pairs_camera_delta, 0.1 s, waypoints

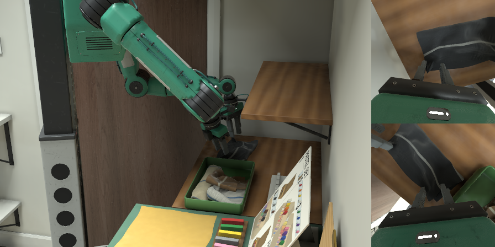R 141 99 1941, 32 79 53, 57 29 -77, 40. L 210 39 2103, 18 95 27, -69 32 -65, 36. Base. Camera 1629, -1 -94 -35

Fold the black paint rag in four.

R: position x=+9 y=-15 z=-10 rotation rx=+0.9 ry=-4.7 rz=+0.1 | L: position x=+4 y=-16 z=-10 rotation rx=+0.8 ry=+3.5 rz=+0.4 | base forward=+0 left=+0 turn_left=+0.0
